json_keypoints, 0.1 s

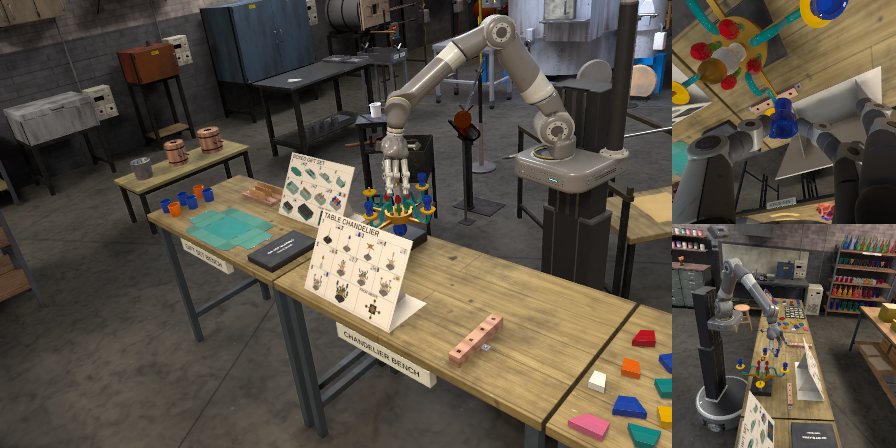R 575 -290 1177, 22 -5 -97, 32 95 3, 25, tips 0 -25 175, 30 95 176, 0 23 177, -30 102 174. Base. Camera 1587 1199 1958, -41 -79 -46, -84 52 -14
{"arm": {"points": [549.2, -284.8, 1293.5, 568.3, -311.4, 1176.0, 582.6, -269.2, 1177.2], "thumb": [0.0, -25.2, 174.9], "index": [30.3, 94.8, 176.5], "middle": [0.0, 22.7, 176.7], "ring": [-30.3, 101.8, 174.1]}, "base": [0.0, 0.0, 0.000]}

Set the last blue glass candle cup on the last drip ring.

{"arm": {"points": [539.2, -327.1, 1302.2, 560.3, -348.7, 1185.1, 571.6, -320.9, 1185.8], "thumb": [0.0, -1.2, 165.3], "index": [30.3, 95.0, 176.4], "middle": [0.0, -12.3, 160.6], "ring": [-30.3, 107.6, 169.6]}, "base": [0.1, 0.0, 0.000]}
